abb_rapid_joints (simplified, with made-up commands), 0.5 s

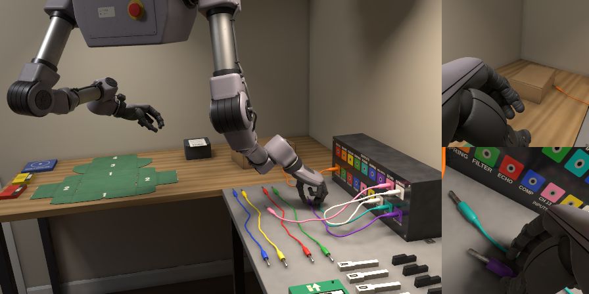R joints -24 10 77 -39 -45 104, 249 -430 24, 8 1 -100, 33 -94 2, 23, tips 15 28 124, 22 66 125, 5 66 125, -11 40 66, -27 38 59. L joints -43 5 135 52 -46 -11, 259 131 253, 11 -66 -75, -97 8 -21, 22, tips 15 -28 124, 22 -65 125, 5 -66 125, -11 -40 66, -27 -38 59. Torso joints 685. Base. Camera -987 -615 596, 89 36 -29, 36 -93 -6
T_ROB_R: MoveAbsJ [-24.3,9.8,77.3,-39.0,-45.4,103.7], v10, fine, tool0;
T_ROB_R: g_MoveTo 22.8;
T_ROB_R: Set_thumb [15.2,28.0,124.3];
T_ROB_R: Set_index [22.1,65.7,125.1];
T_ROB_R: Set_middle [5.0,65.8,124.9];
T_ROB_R: Set_ring [-11.3,40.1,65.8];
T_ROB_R: Set_little [-27.1,37.7,59.2];
T_ROB_L: MoveAbsJ [-43.4,5.3,134.6,51.5,-45.7,-11.3], v10, fine, tool0;
T_ROB_L: g_MoveTo 22.2;
T_ROB_L: Set_thumb [14.6,-28.4,124.0];
T_ROB_L: Set_index [22.1,-65.3,125.1];
T_ROB_L: Set_middle [5.0,-65.8,125.4];
T_ROB_L: Set_ring [-11.3,-40.0,66.0];
T_ROB_L: Set_little [-27.1,-37.8,59.1];
Set_torso [685.2];
Set_base [0.0,0.0,0.0];

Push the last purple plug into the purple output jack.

T_ROB_R: MoveAbsJ [-22.6,9.2,73.1,-41.1,-43.5,106.3], v40, fine, tool0;
T_ROB_R: g_MoveTo 19.5;
T_ROB_R: Set_thumb [14.7,30.3,124.2];
T_ROB_R: Set_index [22.1,62.7,125.1];
T_ROB_R: Set_middle [5.0,63.2,124.7];
T_ROB_R: Set_ring [-11.5,39.9,65.7];
T_ROB_R: Set_little [-27.4,37.6,59.2];
T_ROB_L: MoveAbsJ [-43.4,5.5,134.6,51.6,-45.7,-11.2], v10, fine, tool0;
T_ROB_L: g_MoveTo 22.3;
T_ROB_L: Set_thumb [14.4,-28.5,124.7];
T_ROB_L: Set_index [22.0,-65.3,125.1];
T_ROB_L: Set_middle [5.0,-66.5,124.5];
T_ROB_L: Set_ring [-11.3,-40.0,66.1];
T_ROB_L: Set_little [-27.2,-38.1,58.6];
Set_base [0.1,0.3,0.0];
